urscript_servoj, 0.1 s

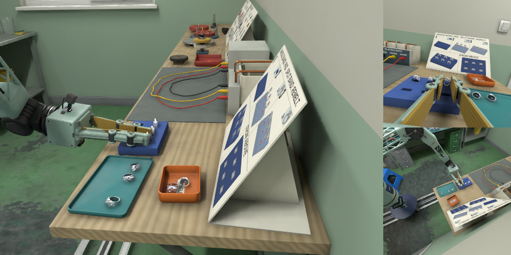R joints 2 71 80 -88 81 -29, 922 -373 896, 0 -99 -15, -100 0 0, 24. Torso joints 144. Base. Camera 172 -602 1295, 89 11 -44, 11 -99 -2
servoj([0.0433, 1.2445, 1.4001, -1.5368, 1.4224, -0.5021])
rq_move(221)
set_torso([0.144])
set_base([0.000, 0.000, 0.0000])

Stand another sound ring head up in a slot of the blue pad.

servoj([0.0431, 1.2476, 1.3900, -1.5270, 1.4276, -0.5163])
rq_move(199)
